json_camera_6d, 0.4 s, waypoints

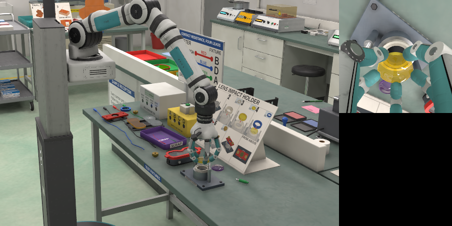R 129 172 1887, -2 95 32, -18 -32 93, 46, tips 0 -29 146, 28 -9 146, 18 25 146, -18 27 146, -30 -9 146. Base. Camera 861, 2 -95 -32
{"arm": {"position": [0.129, 0.172, 1.887], "rotation": [-0.983, 0.042, -0.180, -0.184, -0.321, 0.929], "gripper": 0.046, "thumb": [0.000, -0.029, 0.146], "index": [0.028, -0.009, 0.146], "middle": [0.018, 0.025, 0.146], "ring": [-0.018, 0.027, 0.146], "little": [-0.030, -0.009, 0.146]}, "base": [0.000, 0.000, 0.000]}

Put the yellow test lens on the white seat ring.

{"arm": {"position": [0.129, 0.175, 1.889], "rotation": [-0.983, 0.045, -0.178, -0.183, -0.317, 0.930], "gripper": 0.031, "thumb": [0.000, -0.023, 0.144], "index": [0.023, -0.007, 0.144], "middle": [0.014, 0.020, 0.144], "ring": [-0.013, 0.019, 0.143], "little": [-0.023, -0.007, 0.144]}, "base": [0.000, 0.000, 0.000]}
